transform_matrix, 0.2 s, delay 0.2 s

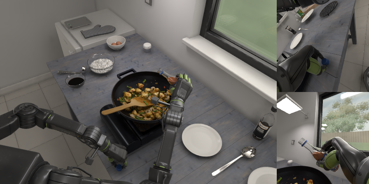R 638 -484 298, 88 25 -39, 47 -46 76, 38, tips 15 16 124, 20 69 125, 4 68 126, -13 68 122, -27 63 109. L 306 -284 21, 0 0 -100, -2 100 0, 9, tips 15 -31 124, 15 -65 125, 7 -45 62, -10 -43 56, -22 -41 51. Camera -163 -491 984, 70 16 -69, 22 -98 -1
right matrix: -0.007 0.466 0.885 0.638 0.854 -0.457 0.248 -0.484 0.520 0.758 -0.395 0.298; gripper: 0.038; thumb: 0.015 0.016 0.124; index: 0.020 0.069 0.125; middle: 0.004 0.068 0.126; ring: -0.013 0.068 0.122; little: -0.027 0.063 0.109
left matrix: -1.000 -0.018 -0.001 0.306 -0.018 1.000 0.004 -0.284 0.001 0.004 -1.000 0.021; gripper: 0.009; thumb: 0.015 -0.031 0.124; index: 0.015 -0.065 0.125; middle: 0.007 -0.045 0.062; ring: -0.010 -0.043 0.056; little: -0.022 -0.041 0.051

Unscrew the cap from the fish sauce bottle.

right matrix: -0.007 0.466 0.885 0.638 0.855 -0.456 0.247 -0.484 0.519 0.758 -0.395 0.299; gripper: 0.023; thumb: 0.017 0.057 0.111; index: 0.019 0.046 0.118; middle: 0.005 0.054 0.120; ring: -0.012 0.062 0.120
left matrix: -1.000 -0.018 -0.001 0.306 -0.018 1.000 0.004 -0.283 0.001 0.004 -1.000 0.014; gripper: 0.000; thumb: 0.019 -0.066 0.107; index: 0.022 -0.030 0.108; middle: 0.007 -0.044 0.063; ring: -0.011 -0.042 0.056; little: -0.021 -0.041 0.051
